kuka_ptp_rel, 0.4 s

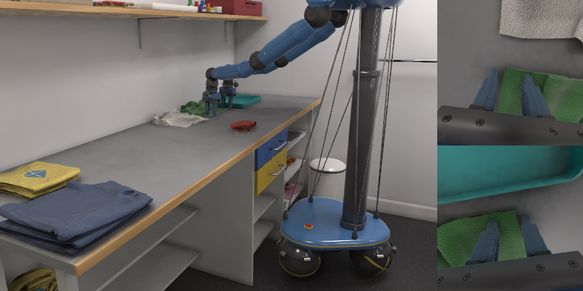R joints -9 47 37 0 -80 -81, 690 -118 819, 7 0 -100, -100 0 -7, 37. L joints -12 50 32 -1 -78 -78, 690 85 819, 7 0 -100, 100 0 7, 37. Torso joints 669. Base. Camera -341 1951 1273, 45 -85 -29, -89 -46 -2

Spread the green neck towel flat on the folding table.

R: PTP_REL {A1 0.04, A2 1.59, A3 -4.56, A4 0.02, A5 2.89, A6 -0.03}
L: PTP_REL {A1 0.00, A2 1.73, A3 -4.92, A4 0.00, A5 3.10, A6 0.04}
